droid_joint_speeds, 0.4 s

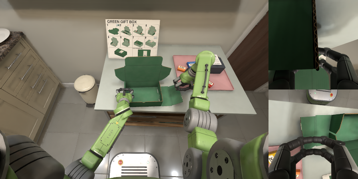R joints 17 5 55 46 67 -141 -50, 536 -288 101, 0 21 -98, -3 98 21, 0, tips 19 -6 129, 18 4 130, -18 5 130, -18 -5 130. L joints -30 -33 45 81 -22 -56 -33, 537 63 61, 83 4 -55, -1 100 5, 5, tips 18 10 130, 18 -12 128, -18 -7 129, -18 4 129. Torso joints 731. Base. Head 0 57. Camera 97 -1 765, 54 0 -84, 0 -100 0

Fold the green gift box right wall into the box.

[0.10, 0.13, -0.12, -0.07, 0.05, 0.01, -0.10, 1.00, 0.000, -0.028, 0.017, 0.000, 0.039, 0.026, 0.000, 0.040, 0.029, 0.000, -0.039, 0.028, 0.00, -0.01, 0.03, -0.03, -0.01, 0.01, 0.00, 1.00, 0.000, 0.000, 0.000, 0.000, 0.000, 0.000, 0.000, 0.000, 0.000, 0.000, 0.000, 0.000, 0.000, 0.000, 0.000, 0.000, 0.00, 0.00]
